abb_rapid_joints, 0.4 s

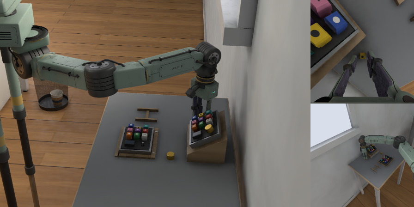R joints 48 99 -90 74 99 -93 -16, 826 -111 842, 0 1 -100, -67 74 1, 28. Torso joints 591. Base. Camera 603 -1417 1694, 4 85 -52, 100 -3 2
MoveAbsJ [48.0,98.8,-89.6,74.2,98.8,-92.8,-15.5], vmax, fine, tool0;
g_MoveTo 28.4;
Set_torso [591.1];
Set_base [0.0,0.0,0.0];

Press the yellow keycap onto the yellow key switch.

MoveAbsJ [48.5,98.0,-89.9,75.2,98.0,-92.1,-15.7], vmax, fine, tool0;
Set_base [-0.1,0.0,0.0];
